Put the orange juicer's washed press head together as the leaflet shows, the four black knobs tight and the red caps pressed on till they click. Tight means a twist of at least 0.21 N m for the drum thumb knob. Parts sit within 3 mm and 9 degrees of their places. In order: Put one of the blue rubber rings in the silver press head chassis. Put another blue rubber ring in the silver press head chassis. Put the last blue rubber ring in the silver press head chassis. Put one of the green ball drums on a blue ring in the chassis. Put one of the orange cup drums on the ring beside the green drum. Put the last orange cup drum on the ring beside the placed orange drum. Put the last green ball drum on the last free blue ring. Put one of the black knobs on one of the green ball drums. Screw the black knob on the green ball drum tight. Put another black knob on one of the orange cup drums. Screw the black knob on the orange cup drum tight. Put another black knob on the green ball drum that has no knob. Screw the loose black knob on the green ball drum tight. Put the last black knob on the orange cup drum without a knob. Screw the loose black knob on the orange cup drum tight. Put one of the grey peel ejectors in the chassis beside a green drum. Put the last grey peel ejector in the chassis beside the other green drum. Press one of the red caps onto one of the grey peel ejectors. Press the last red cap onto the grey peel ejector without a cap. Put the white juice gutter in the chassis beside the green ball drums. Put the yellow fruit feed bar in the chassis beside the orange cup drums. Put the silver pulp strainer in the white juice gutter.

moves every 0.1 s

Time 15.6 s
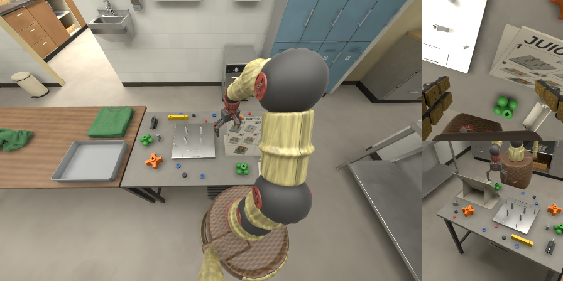C557 R526677385500600500593500537132e534540304

R500499499
B502503500
B505511500
B511522500
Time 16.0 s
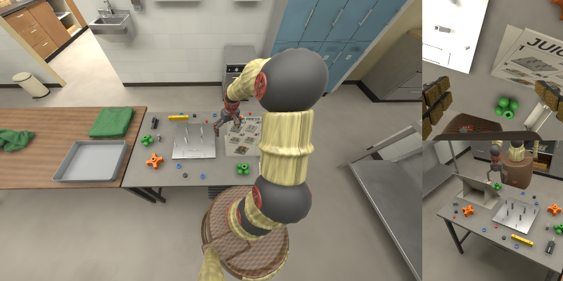C557 R525677385500600500593500537132e532540305

R497498499 B517533500
R496498499 B522543500
B526551500
B529557500
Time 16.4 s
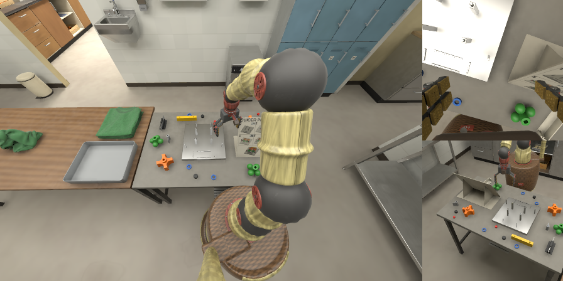C557 R525677385500600500593500537132e536540305

B531560501
B531562501
B531562500
B530559500
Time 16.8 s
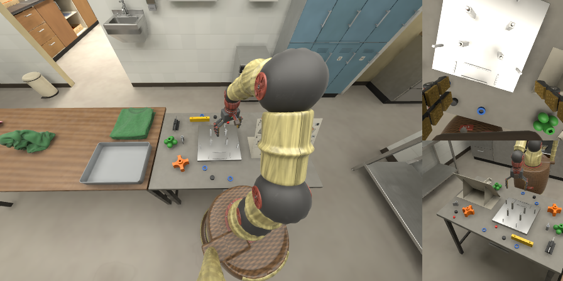C557 R526677385500600500593500537132e538540304

B527553500
B523546501
B518537500
B513526500
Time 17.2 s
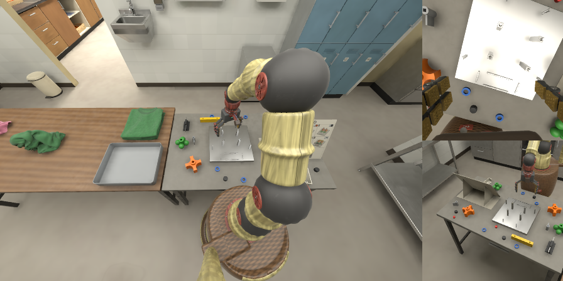C557 R527677384501600500593499537132e537540304

B507514500
hold
hold
hold
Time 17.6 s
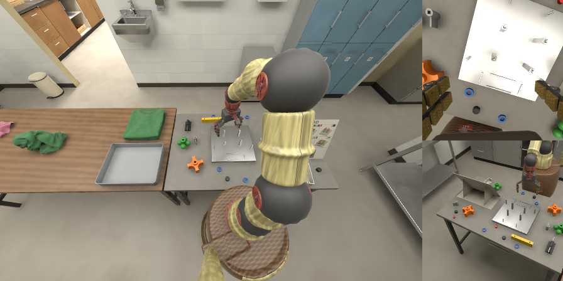C557 R527677384500600500593500537132e535540304

hold
hold
R498504493500500500460
R497511485500500500460
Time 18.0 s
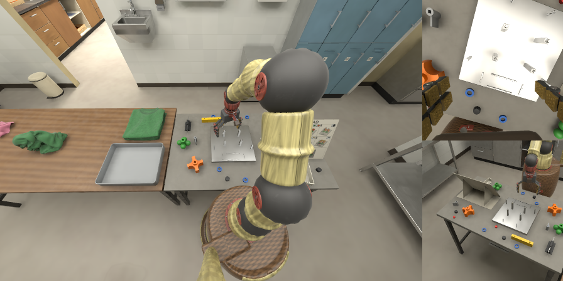C557 R526677384500600500593500537132e534540304

R494521473500500500460
R490528465
R487534459500500500460
R487537457500500500460
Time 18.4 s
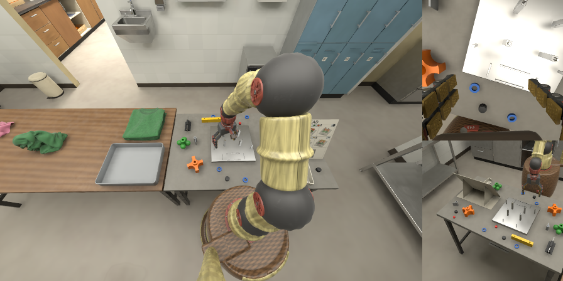C557 R521691370501600500593499537111e532541303

R487537456500500501460
R488538456500500501460
R489539459500500501460
R490541463500500501466
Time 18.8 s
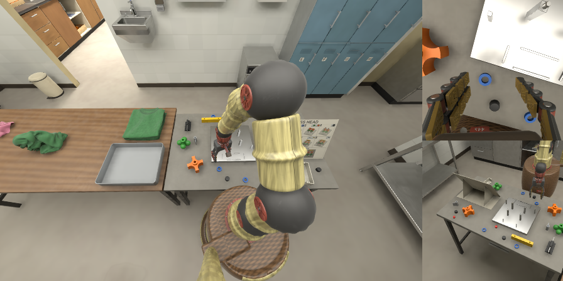C557 R516707353501600500593499537075e528545305

R492543472
R495542480
R498533488
R500522495
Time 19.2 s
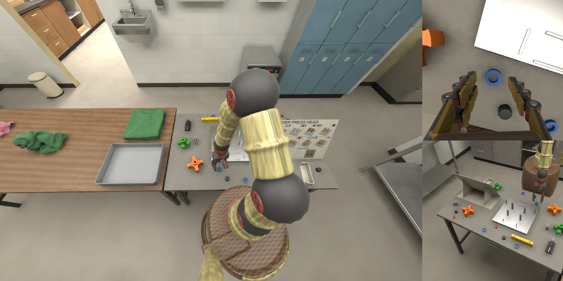C557 R514723346500600500593500537054e523553314

R501509499
R501502499
R501498499
hold
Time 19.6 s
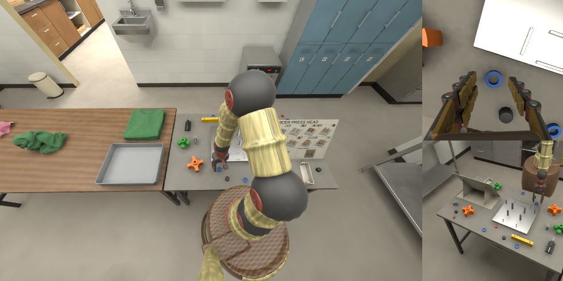C557 R513724346500600500593500537054e522555317

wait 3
R501498499
hold
hold
R501498500
hold
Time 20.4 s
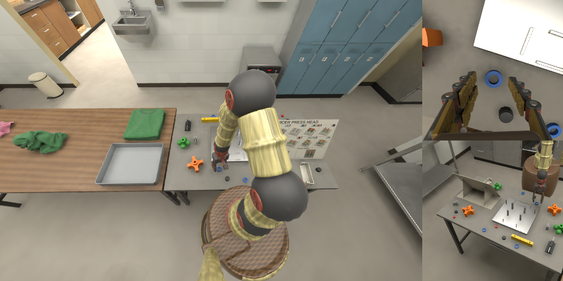C557 R514724346500600500593500537054e523555316

hold
R503506498
R504514497500499499470
R504517497
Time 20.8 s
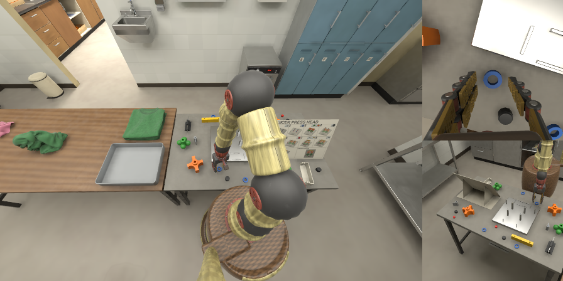C557 R514727345500600500593500537054e522557319

R502514499
R501508499
hold
hold
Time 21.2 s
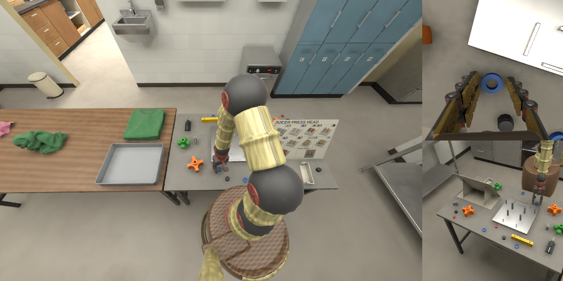C557 R515731345501600500593499538044e521561322

hold
hold
hold
hold
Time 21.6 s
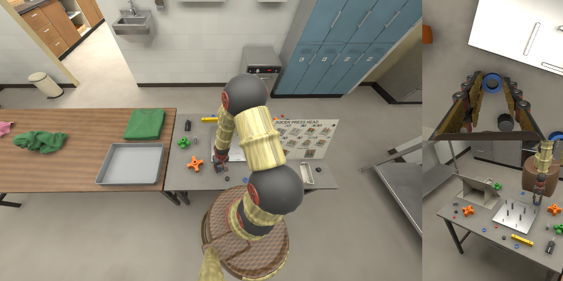C557 R514731345501600500593499538034e521560322

R501491500
R501481500
R501467500
R501458499
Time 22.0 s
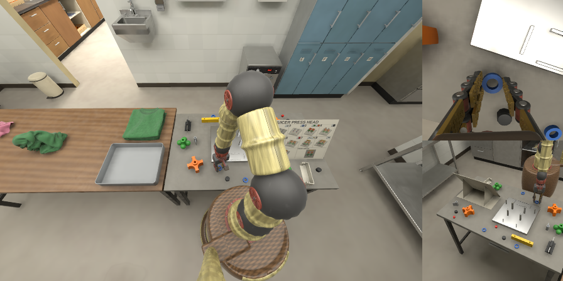C557 R515727345501600500593499538034e523555316

R501450503
R503448509
R506453523
R509464536
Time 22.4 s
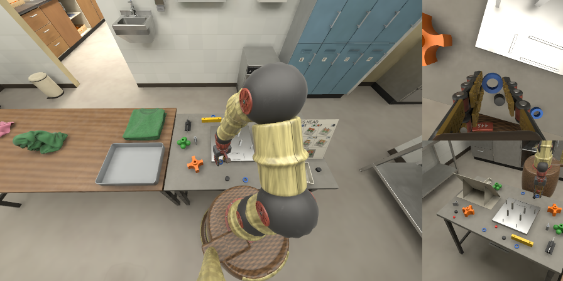C557 R515705350500600501593499538034e528544302

R511478547
R512490553
R513497555
R514498554501500500500
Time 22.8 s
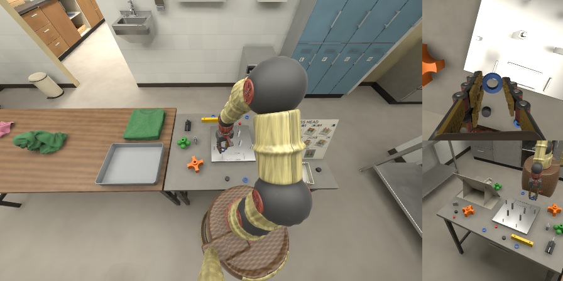C557 R520700369501600499593500538034e530545310

R513498549
R511498543
R508498532
R505498521
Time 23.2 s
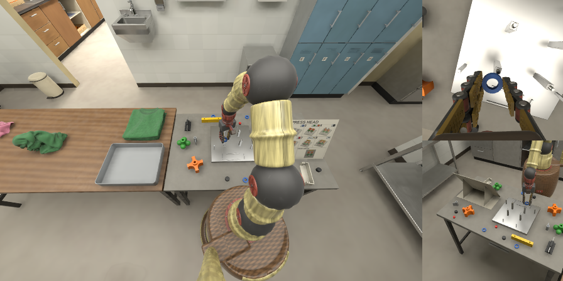C557 R524699387500600499593500538034e532550320

R503499509
hold
hold
R500498499
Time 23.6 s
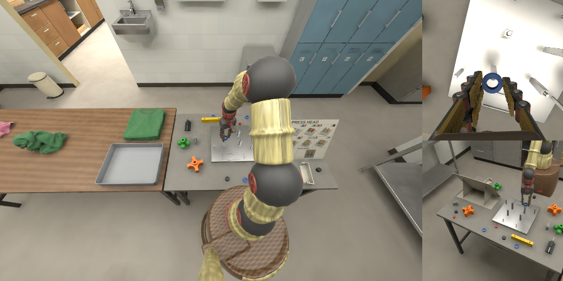C557 R525700390500600500593500538034e532551321

hold
hold
hold
R499498499
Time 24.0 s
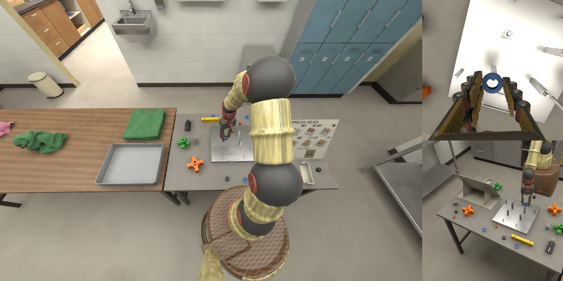C557 R525700390500600500593500538034e532551321

hold
hold
hold
R502504499
R504510499
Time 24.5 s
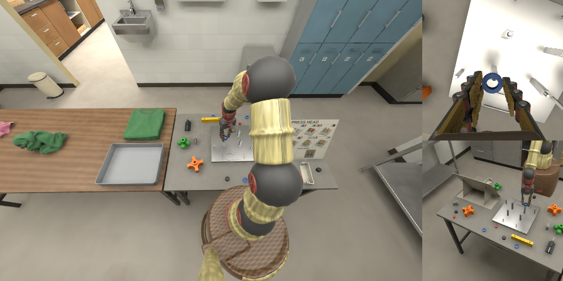C557 R525700390500600500593500538034e532551322

R503511498
R502508499
R501506499
R500506499
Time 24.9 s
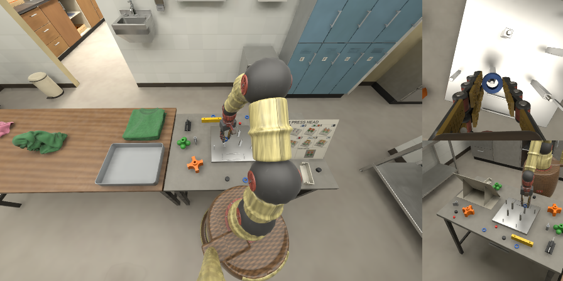C557 R526704390500600500593500538034e532553324

R500506498
R500505498
R500506499
R500507499
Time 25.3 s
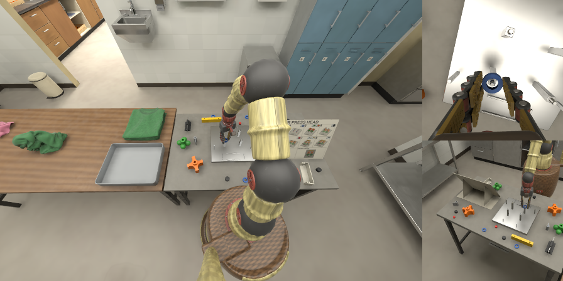C557 R526707390500600500593500538034e532555326

R500513499
R501519499
R501525499
R501527499
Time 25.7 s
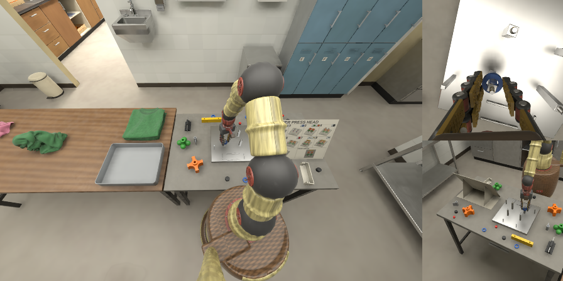C557 R526713390501600500593500538034e531559331

R500525499
R500521498
R501514498
R501508498
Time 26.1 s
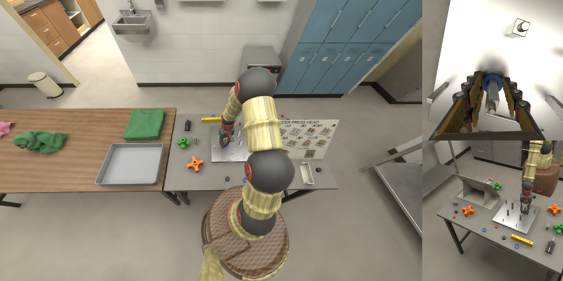C557 R526724389500600500593500538033e531565335

R501503499
hold
hold
R500499498500500500514
R500499498500500500513
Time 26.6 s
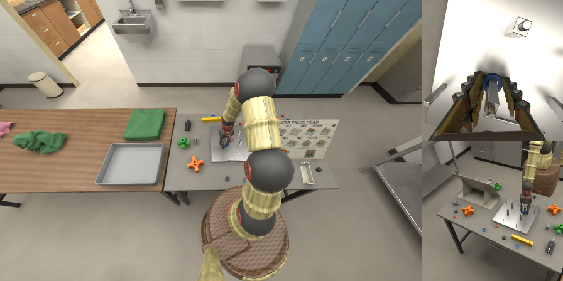C557 R526725389500600500593500538033e531566336

hold
hold
hold
hold
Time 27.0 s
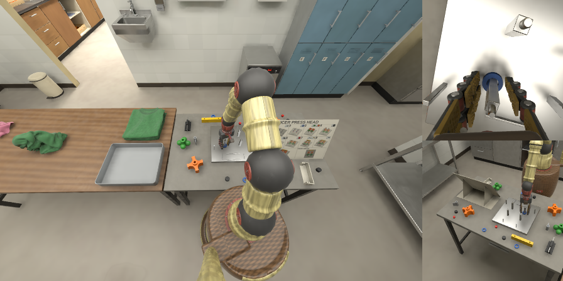C557 R526726389500600500593500538046e531566336

hold
hold
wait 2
R501490500
R501481500
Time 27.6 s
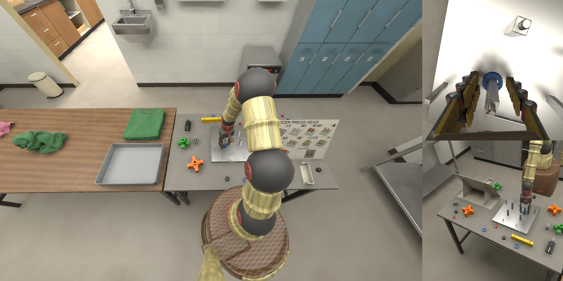C557 R526724389500600500593500538047e531565335

R500468500
R500461498
R500456499
R500459498500500500508
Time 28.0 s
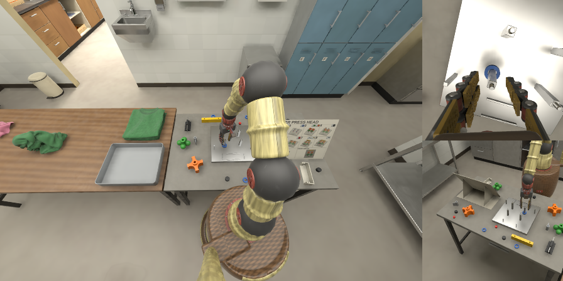C557 R526708390500600501593499538047e532556327

R501467497
R503477492499500500500
R509486482499499500500
R515490469499498500500
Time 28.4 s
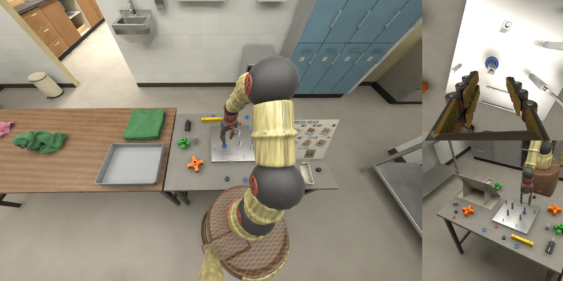C557 R527700386500600500592500538047e533550319

R522494457500498500500
R525496451500497500500
R526498447500497500500
R525499448499497500500
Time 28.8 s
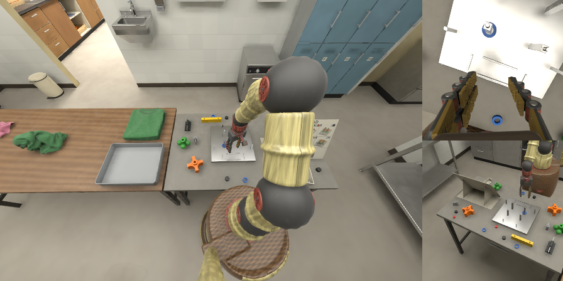C557 R537699366500600501591500542055e537544307

R525499449499497500500
R525500449499497499500
R526499448499497499500
R525500448499497499500
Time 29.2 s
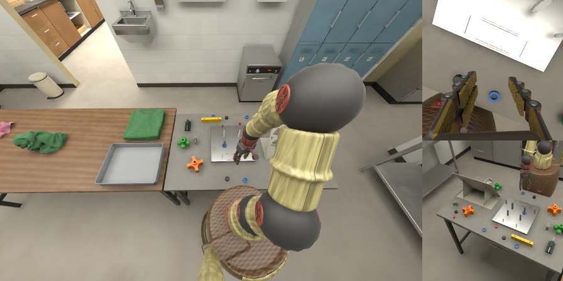C557 R546699348500600501589500545055e541540294

R524506450499497499500
R522515455499496499500
R518528465
R513537476499497499500
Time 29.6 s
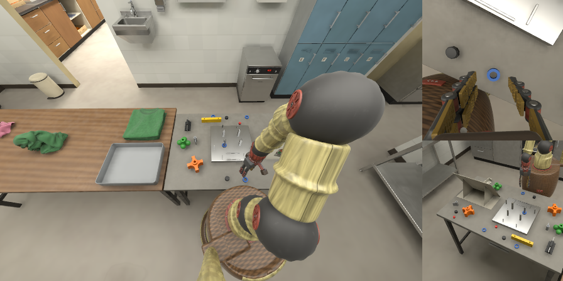C557 R555705331499600500587500549055e545541291

R508542487
R504540494500497499500
R501532497
R500520498
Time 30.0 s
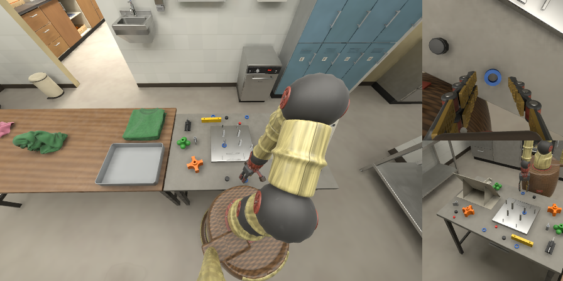C557 R556723326500600499585500552055e550551305

R500509498
hold
R500499499
hold
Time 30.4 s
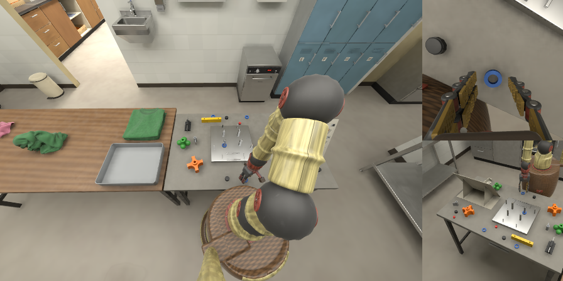C557 R557724327500600500585500552055e551553308

hold
R502507498
R503514497500499501470
R502517497
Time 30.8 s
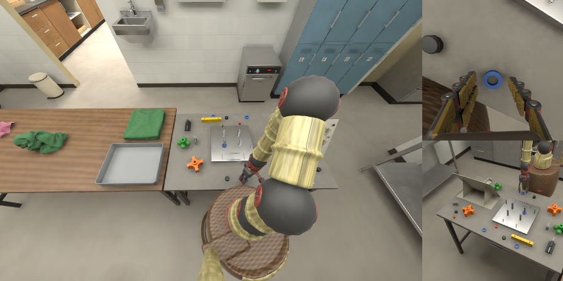C557 R557728326500600499585500553055e552555311

R501514499
R500508499
R500502498
hold
